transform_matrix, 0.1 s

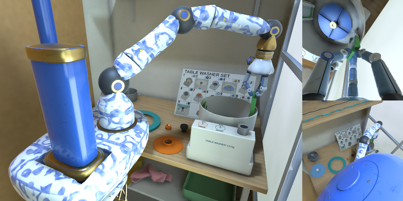R 380 -481 274, 1 1 -100, 0 -100 -1, 2, tips 0 -12 146, 5 6 145, -6 6 144. Base. Camera -499 -418 569, 83 40 -39, 43 -90 0
matrix: 1.000 0.005 0.014 0.380 0.004 -1.000 0.013 -0.481 0.014 -0.013 -1.000 0.274; gripper: 0.002; thumb: 0.000 -0.012 0.146; index: 0.005 0.006 0.145; middle: -0.006 0.006 0.144
base: 0.000 0.000 0.000

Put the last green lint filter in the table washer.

matrix: 1.000 0.013 0.008 0.381 0.013 -0.999 0.043 -0.486 0.009 -0.043 -0.999 0.267; gripper: 0.006; thumb: 0.000 0.006 0.136; index: -0.013 -0.007 0.131; middle: 0.010 -0.006 0.132
base: 0.000 0.000 0.001
